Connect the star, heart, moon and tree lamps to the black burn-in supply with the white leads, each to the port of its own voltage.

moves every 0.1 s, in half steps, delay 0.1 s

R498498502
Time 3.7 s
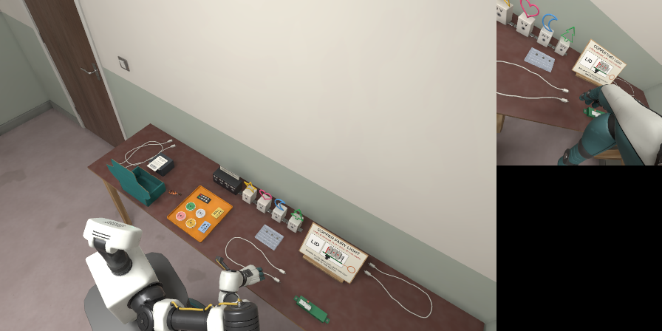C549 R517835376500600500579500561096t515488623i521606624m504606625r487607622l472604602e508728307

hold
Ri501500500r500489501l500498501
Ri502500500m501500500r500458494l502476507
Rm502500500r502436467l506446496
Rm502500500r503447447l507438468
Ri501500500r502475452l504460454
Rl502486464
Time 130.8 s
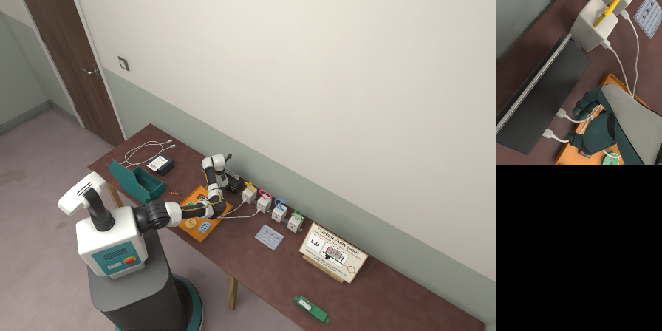C549 R471880542451583526568555451026t515526624i523568625m507567625r490540566l479539560e474822460

R470474503507438507500
R467474505509438507500
R467474505512438505500
R467474505512438505500
R467474505514438505500
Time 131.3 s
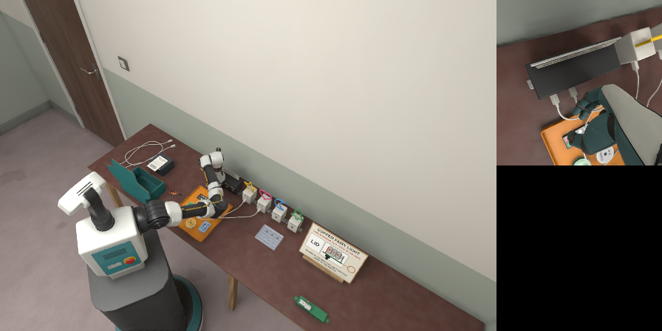C549 R463874542438579499579562501026t515526624i523568625m507567625r490540566l479539560e476820460

R467472505516440504500
R468474503516440502500
R466474502516440502500
R466474502516440502500
R466474502518440502500
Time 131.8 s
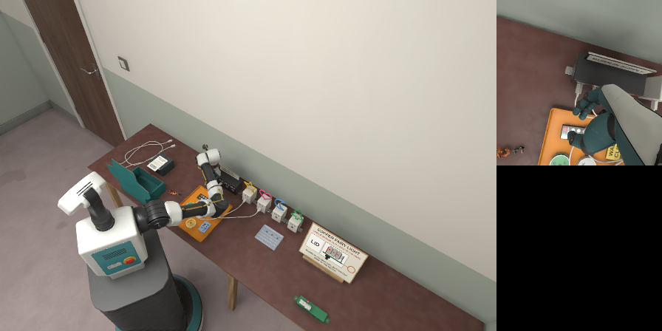C549 R454867543444579475561560552026t515526624i523568625m507567625r490540566l479539560e477818460

R466474502520440502500
R466472502520440500500
R466472502520442500500
R464474500522442498500
R466474498523442496500
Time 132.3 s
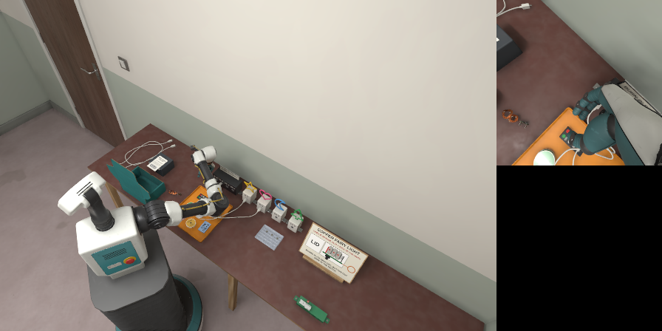C549 R446861543462584462520548586026t515526624i523568625m507567625r490540566l479539560e477817461

R466474498523440496500
R466474500524442497500
R466474498526442497500
R466474498527442495500
R464474496527444495500
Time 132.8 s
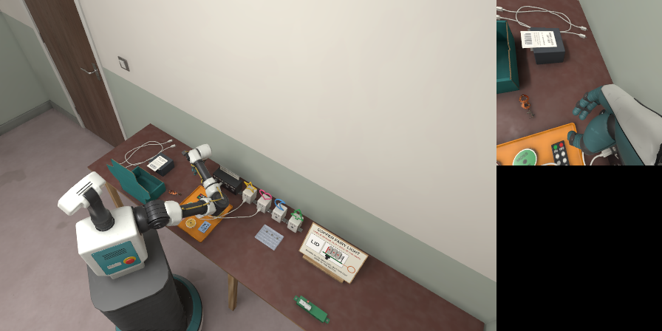C549 R438855544486594468470527592026t515526624i523568625m507567625r490540566l479539560e478817461

R464474496527446495500
R468476497527446493500
R472478497525452495500
R476482498519462496500
R484488498512476497500
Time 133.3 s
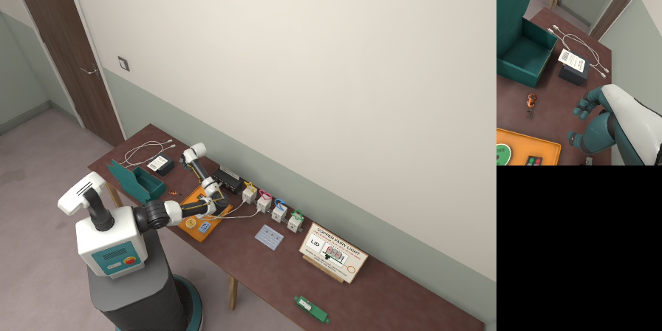C549 R430849544503599490429509570026t515526624i523568625m507567625r490540566l479539560e478816462

hold
hold
R498498498500500500500
hold
R498496498 B503502498
B510507492
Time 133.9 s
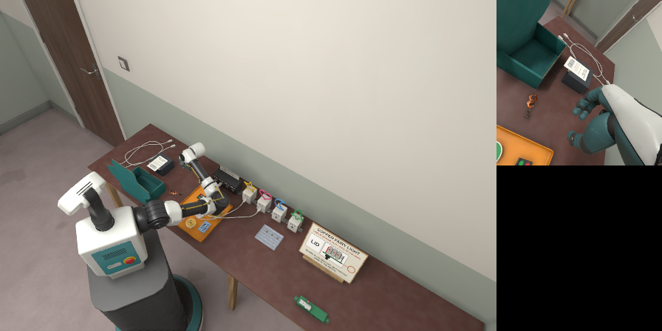C549 R428848544505600496422506562026t515526624i523568625m507567625r490540566l479539560e478816462

B520515483
B529522475
B537527470
B541530467
B543532465
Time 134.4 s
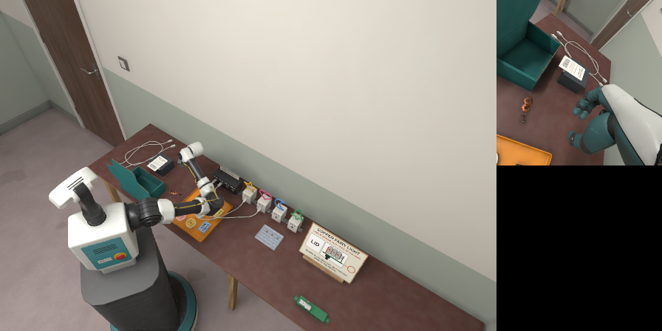C549 R425848547504600496426506567026t515526624i523568625m507567625r490540566l479539560e468817462

B542530466
B538527469
B530522474
B521515482
B510507491
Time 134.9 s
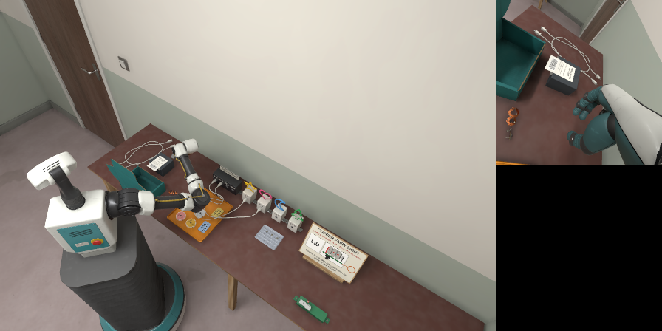C549 R420848556504600495435506576026t515526624i523568625m507567625r490540566l479539560e454815464

B505505495
B509511490
B519522480
B529533471
B535540465
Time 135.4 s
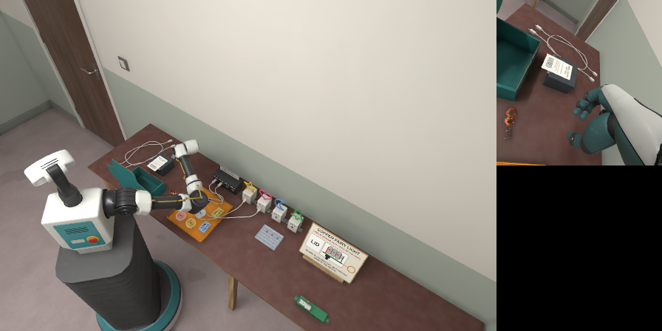C549 R421848555503600496439505579026t515526624i523568625m507567625r490540566l479539560e448816464

B538544462
B538543463
B535539465
B529532470
B520522479
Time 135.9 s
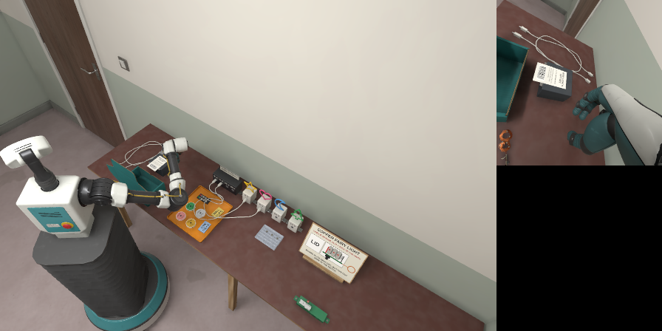C549 R410848560503600495450506586026t515526624i523568625m507567625r490540566l479539560e427816465

B510511490
B504506495
B506512490
B513525480
B521538472
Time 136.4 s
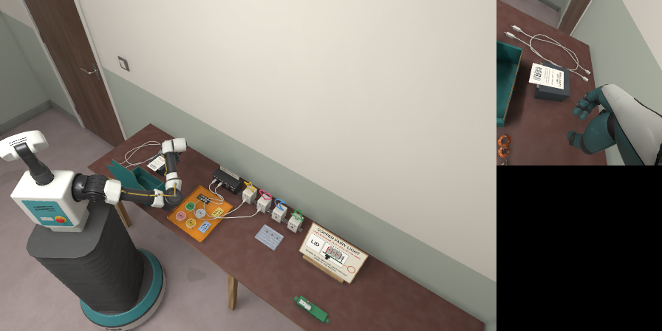C549 R410848560502600495455506589026t515526624i523568625m507567625r490540566l479539560e420815464

B526546466
B529550463
B529549463
B526544466
B521537471
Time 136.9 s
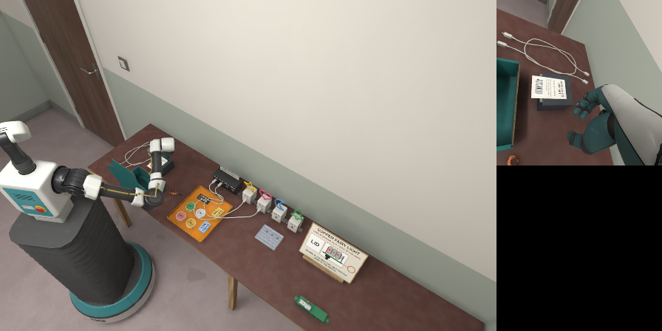C549 R396847562502600494466506594026t515526624i523568625m507567625r490540566l479539560e396816465

B514526480
B508513489
B503507494
B504514490
B508528480
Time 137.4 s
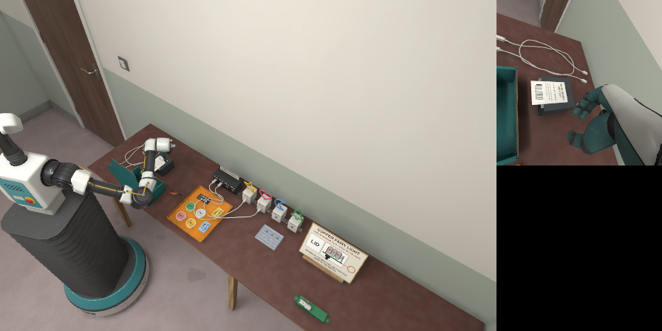C549 R393848562501600494473506596026t515526624i523568625m507567625r490540566l479539560e385815465

B513541471
B516550466
B518555462
B518554463
B516550465
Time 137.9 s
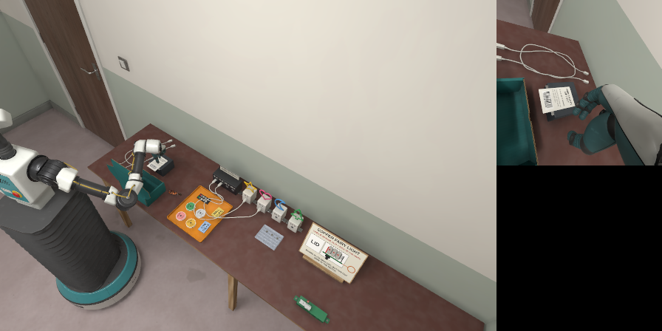C549 R380847559501600494484506598026t515526624i523568625m507567625r490540566l479539560e363816465

B513540471
B509528479
B505514490
B501507495
B501514490
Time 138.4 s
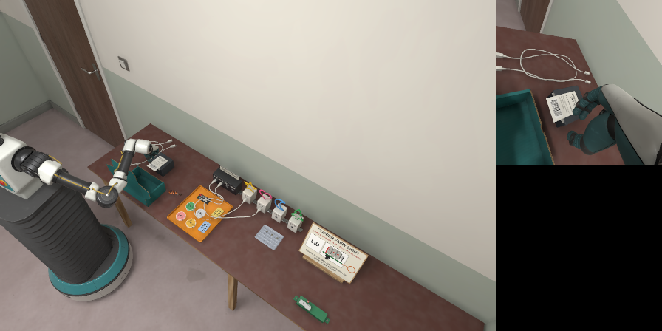C549 R371848559500600494493506600026t515526624i523568625m507567625r490540566l479539560e345815466

B502529479
B504543470
B505553465
B507558462
B507557462
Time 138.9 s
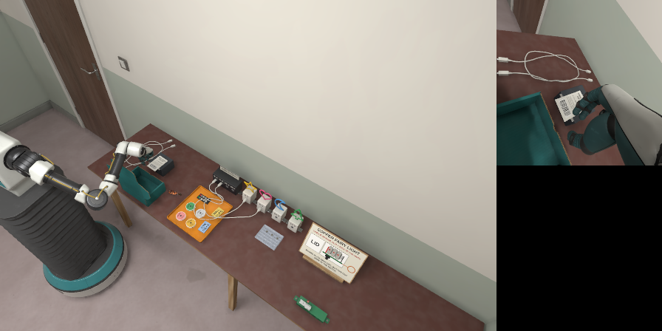C549 R361848554500600494502506600026t515526624i523568625m507567625r490540566l479539560e326816465

B506552465
B504542471
B503529479
B501513490
hold
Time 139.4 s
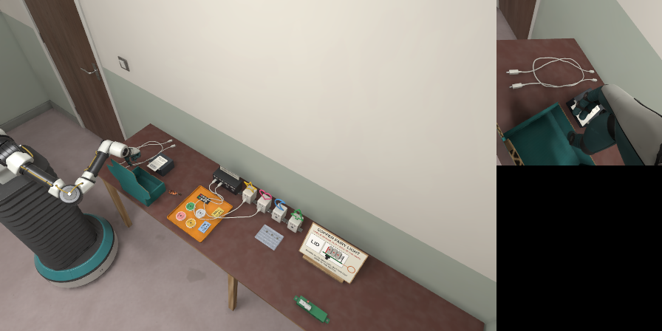C549 R346848553499600494513506599026t515526624i523568625m507567625r490540566l479539560e300815467

hold
hold
hold
hold
hold
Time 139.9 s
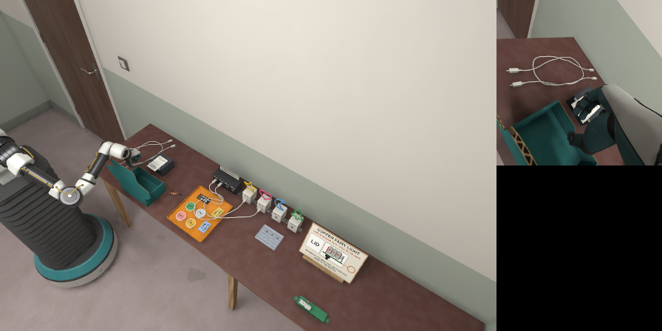C549 R346848551499600494514506599026t515526624i523568625m507567625r490540566l479539560e300816467

hold
hold
R485498512498492498500
R465500529499482494500
R443510548497472492500
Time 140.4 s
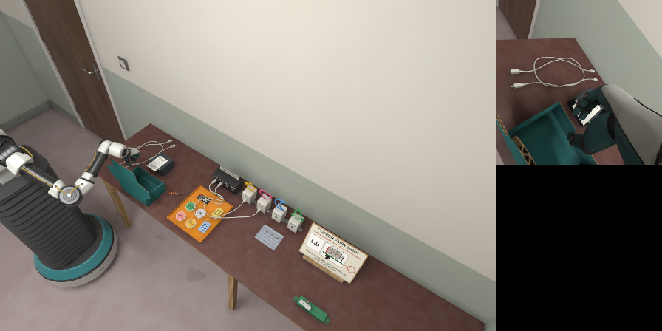C549 R344848553500600494511506599026t515526624i523568625m507567625r490540566l479539560e299817468

R425520563495462491500
R412530573495456491500
R408538577499450492500
R411546581504448496500
R417552584510448501500
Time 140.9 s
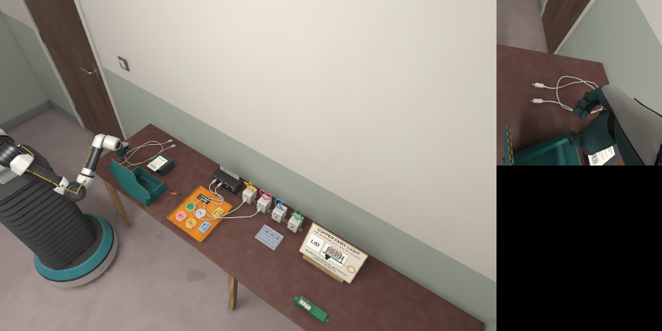C549 R324855569510599493476509597026t515526624i523568625m507567625r490540566l479539560e286839493

R424562575514450503500
R433568561516454504500
R449568543514466501500
R465564529512478499500
R480558516
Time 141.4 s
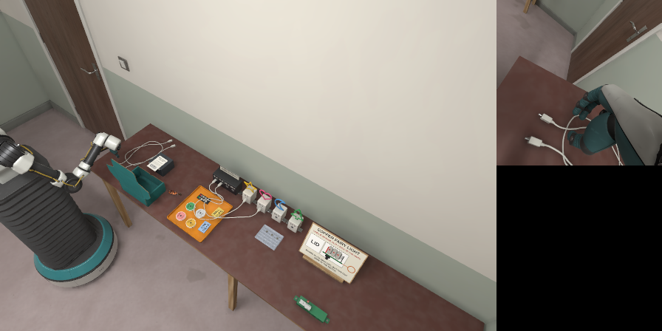C549 R305873589508599509437498578026t515526624i523568625m507567625r490540566l479539560e269849512

R493548511
R497526506
R500506500500500500500
hold
hold
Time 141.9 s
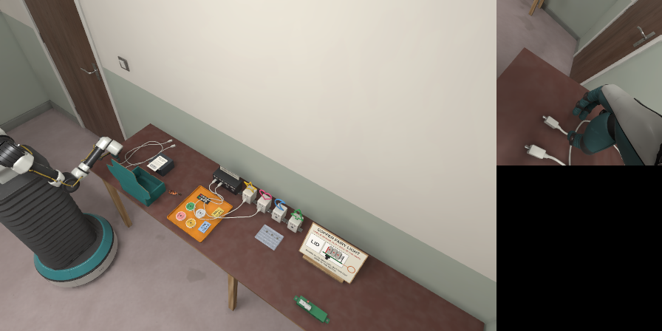C549 R303884591508599512434496575026t515526624i523568625m507567625r490540566l479539560e265850513

R494508499493500505500
R492524499485500512500
R494534499478502518500
R492540499476502518500
R492540499485500510500
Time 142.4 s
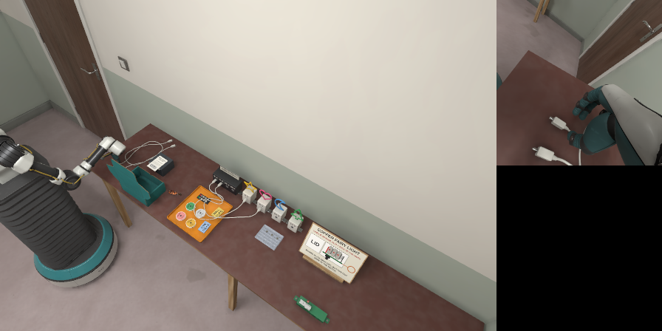C549 R302889591499600502434498575026t515526624i523568625m507567625r490540566l479539560e266849518

R494538497
R496530498
R496518498
R498508500
R498504500
